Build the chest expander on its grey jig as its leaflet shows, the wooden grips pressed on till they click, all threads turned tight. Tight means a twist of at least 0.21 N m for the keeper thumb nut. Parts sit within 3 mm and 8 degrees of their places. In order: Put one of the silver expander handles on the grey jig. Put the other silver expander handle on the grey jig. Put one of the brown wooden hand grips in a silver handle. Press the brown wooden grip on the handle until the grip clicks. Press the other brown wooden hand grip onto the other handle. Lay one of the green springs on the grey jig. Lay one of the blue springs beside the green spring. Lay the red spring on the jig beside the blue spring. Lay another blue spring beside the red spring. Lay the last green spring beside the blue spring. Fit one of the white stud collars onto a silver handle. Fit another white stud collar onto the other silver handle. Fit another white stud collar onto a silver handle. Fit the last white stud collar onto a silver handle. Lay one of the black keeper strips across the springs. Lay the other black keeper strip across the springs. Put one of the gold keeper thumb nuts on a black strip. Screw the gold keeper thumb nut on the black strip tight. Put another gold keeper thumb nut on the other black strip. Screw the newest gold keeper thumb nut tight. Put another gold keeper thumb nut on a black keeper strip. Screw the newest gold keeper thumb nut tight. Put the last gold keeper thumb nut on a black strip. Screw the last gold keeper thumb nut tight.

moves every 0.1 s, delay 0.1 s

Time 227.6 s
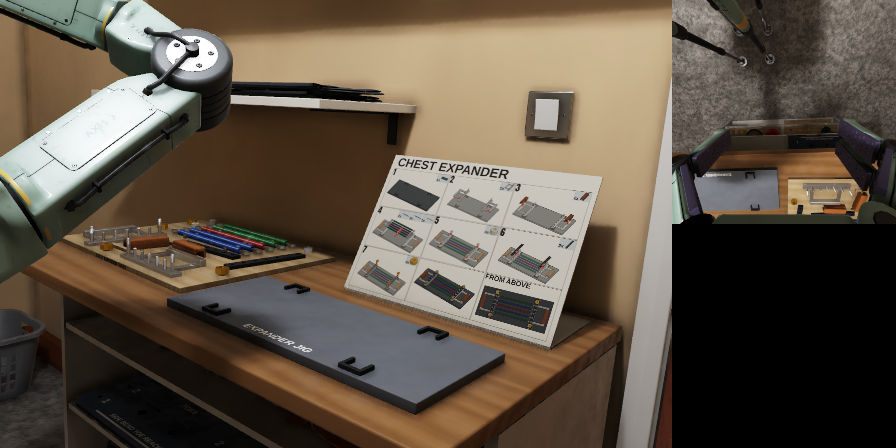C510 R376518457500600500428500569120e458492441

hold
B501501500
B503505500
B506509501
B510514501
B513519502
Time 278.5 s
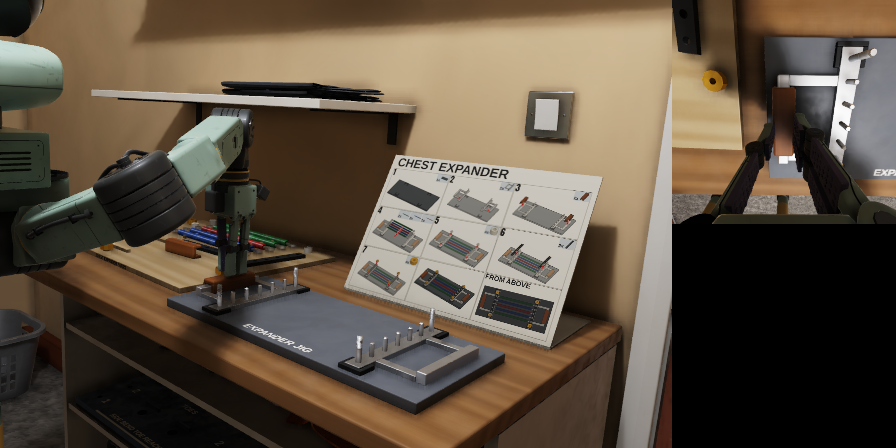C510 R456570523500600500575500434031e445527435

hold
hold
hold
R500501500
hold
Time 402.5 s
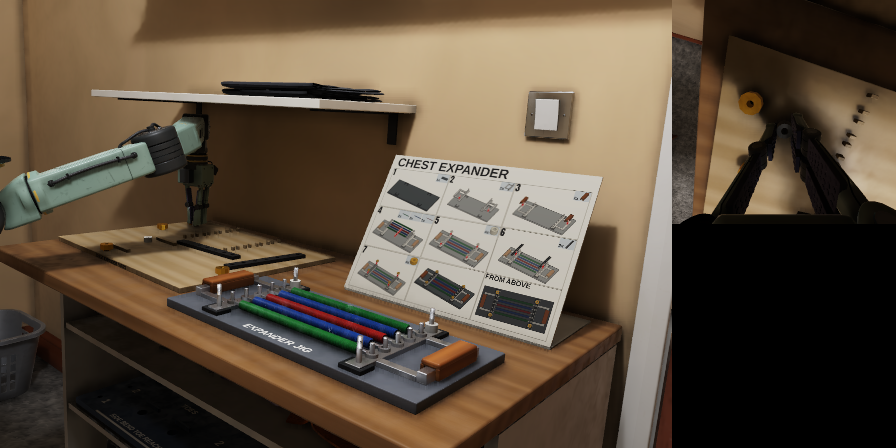C510 R409575660501600500589500455018e410524570

R510494454500502501500
R512495449499502501500
R513497446499502501500
R512498446499502501500
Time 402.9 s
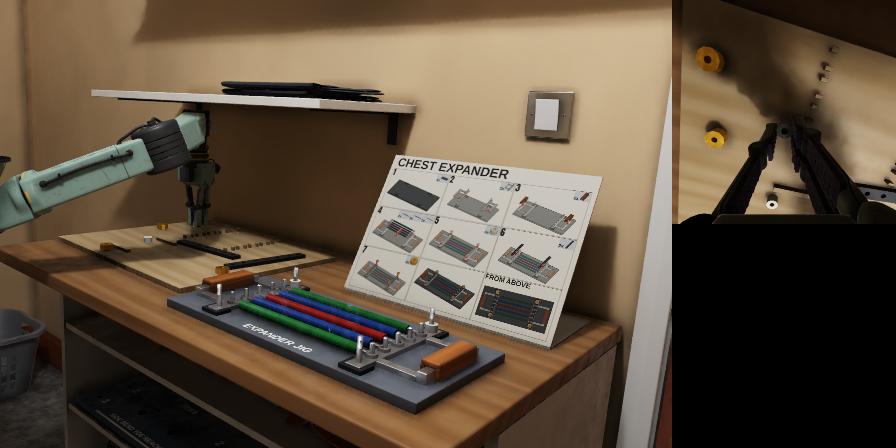C510 R415573639501600501588500452018e418520545

R512499447499502501500
R513499445499502500500
R512499445499502500500
R512500445499503500500
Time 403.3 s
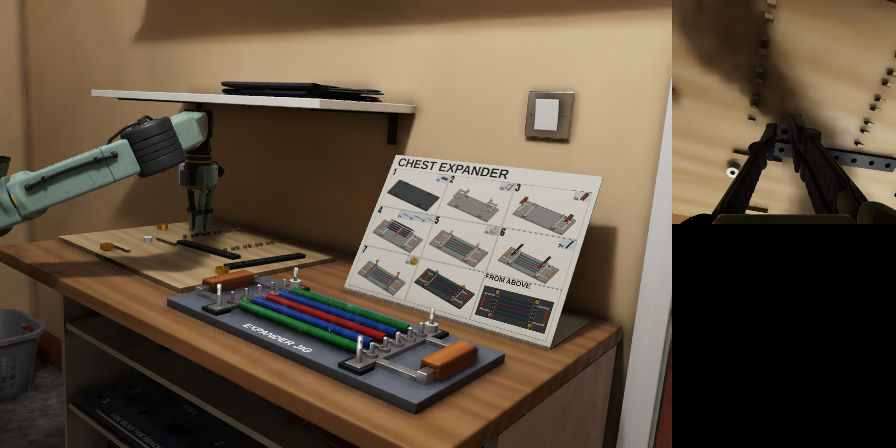C510 R420572619501600501586500450018e419519528

R513500445
R513499446499502501500
R512499446499502501500
R512499446500502501500e484509454
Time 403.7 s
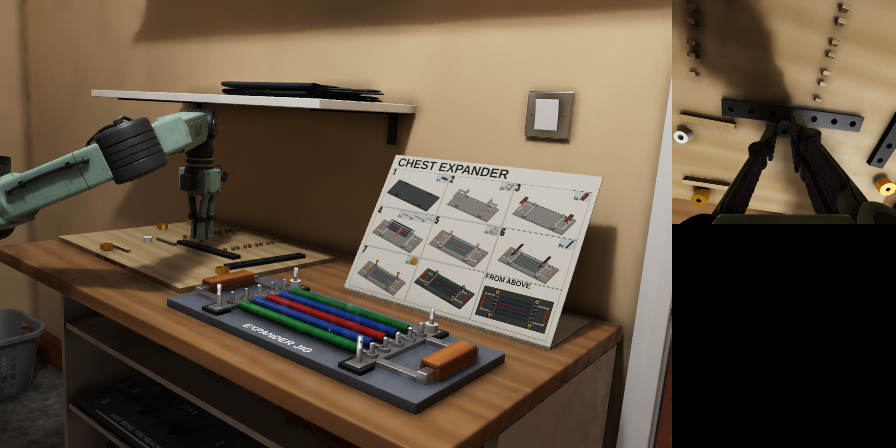C510 R426572595501600500585500447018e416520506

R512498446500502500500e482510456
R513497446499502500500
R512495446499503500500
R512495447
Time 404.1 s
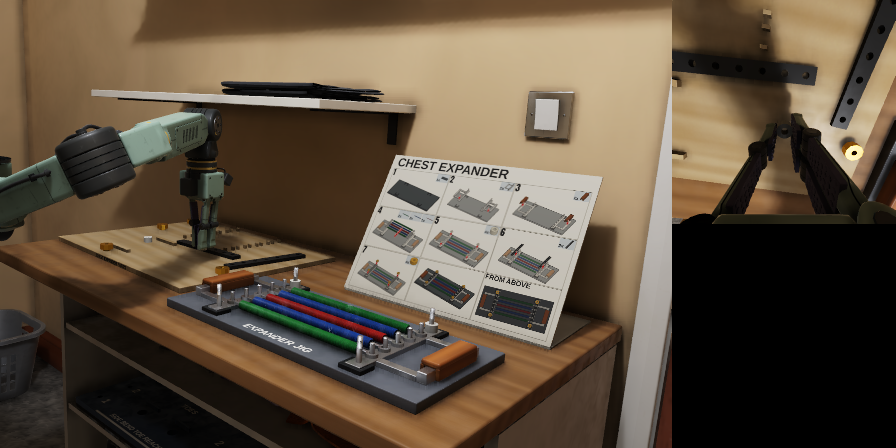C510 R433571572501600501583500444018e409524485

R512494447499502500500
R513494446499502501500
R512494447499502500500
R512493446500502500500
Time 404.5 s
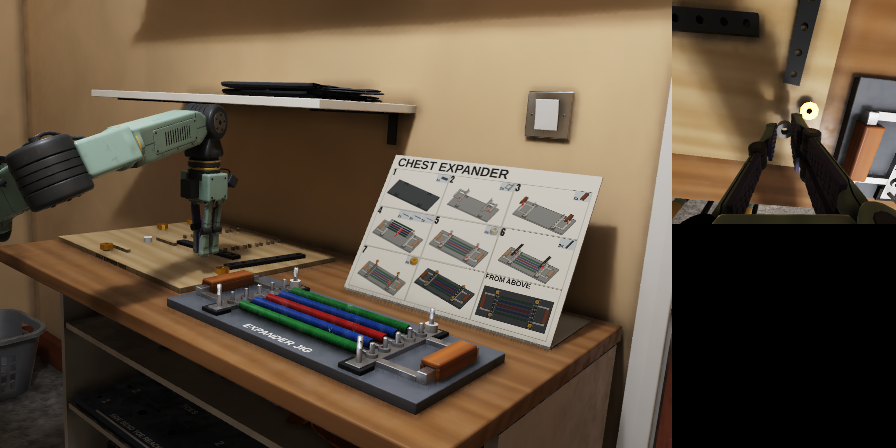C510 R439568549500600500581500441018e398527470

R512493447500502500500e472497479
R513493446499503500500e470488483
R512493448e475493486
R512494448499502500500e480501487
